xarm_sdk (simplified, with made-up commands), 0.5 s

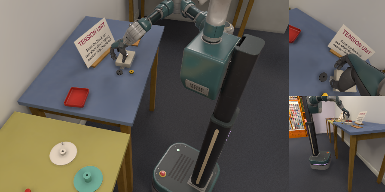R 519 7 973, 0 -1 -100, 100 4 0, 39, tips 15 20 125, 24 74 126, 6 73 125, -10 41 61, -22 40 55. Base. Camera -176 835 1798, 37 -59 -72, -84 -55 1
arm.set_servo_cartesian([519.4, 6.8, 972.8, -179.8, 0.3, 92.1])
arm.set_gripper_position(344)
arm.move_thumb(14.6, 19.6, 124.6)
arm.move_index(23.7, 73.9, 125.9)
arm.move_middle(6.3, 73.0, 125.3)
arm.move_ring(-10.4, 41.3, 60.7)
arm.move_little(-22.1, 39.8, 54.7)
base.move(0.0, 0.0, 0.0)

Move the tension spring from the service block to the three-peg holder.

arm.set_servo_cartesian([551.3, -83.4, 1005.5, -179.8, 0.1, 93.1])
arm.move_thumb(15.3, 20.0, 124.6)
arm.move_index(23.6, 73.8, 125.8)
arm.move_middle(6.3, 72.6, 125.2)
arm.move_ring(-10.4, 40.9, 65.0)
arm.move_little(-20.8, 39.0, 59.4)
base.move(-0.1, 0.1, 0.0)
